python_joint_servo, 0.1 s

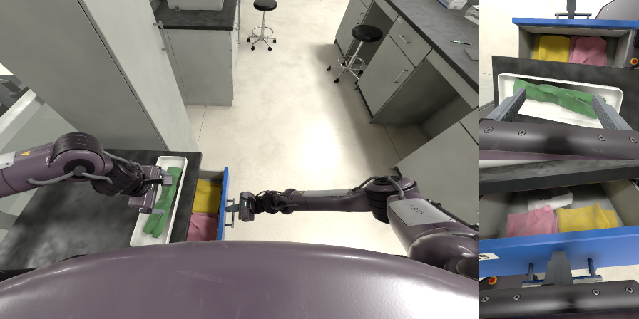R joints 45 28 -112 75 -1 14 41, 354 49 744, 4 81 -59, 100 -5 -1, 0. L joints 94 80 -115 137 -62 -20 47, 339 246 975, 20 -12 -97, -98 5 -20, 104. Torso joints 831. Base. Head 0 58. Camera 123 1 1527, 53 0 -85, 0 -100 0
right.servo_j([0.790, 0.485, -1.954, 1.313, -0.017, 0.243, 0.708])
right.gripper.move(0.000)
left.servo_j([1.639, 1.399, -2.005, 2.386, -1.079, -0.347, 0.825])
left.gripper.move(0.104)
torso.move(0.831)
base.move(0.000, 0.000, 0.000)
head.move(0.000, 1.011)

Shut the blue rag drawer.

right.servo_j([0.793, 0.432, -1.963, 1.284, -0.009, 0.227, 0.732])
left.servo_j([1.637, 1.400, -2.006, 2.384, -1.076, -0.348, 0.822])
